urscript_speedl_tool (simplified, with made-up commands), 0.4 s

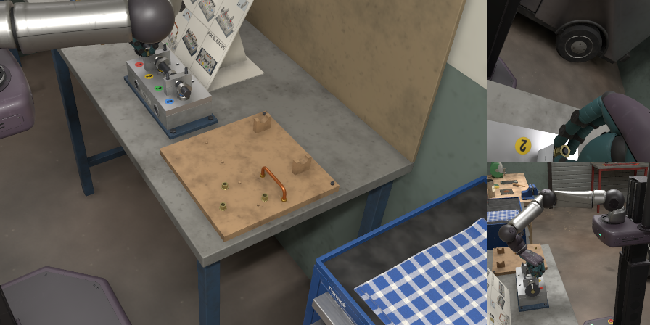R -230 854 1327, 1 100 0, -98 1 -17, 6, tips 15 33 124, 24 54 125, 7 54 125, -9 40 60, -21 40 54. Base. Camera 971, 2 69 73, 100 -3 0

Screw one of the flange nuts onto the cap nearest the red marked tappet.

speedl(in_tool([0.001, -0.001, 0.003, 0.01, 0.01, 2.08]), a=5)
rq_move(255)
set_thumb([0.002, 0.014, -0.005])
set_index([-0.001, -0.005, -0.003])
set_middle([-0.001, -0.006, -0.005])
set_ring([-0.002, 0.002, -0.005])
set_little([-0.001, 0.004, -0.007])
set_base([0.000, 0.000, 0.000])
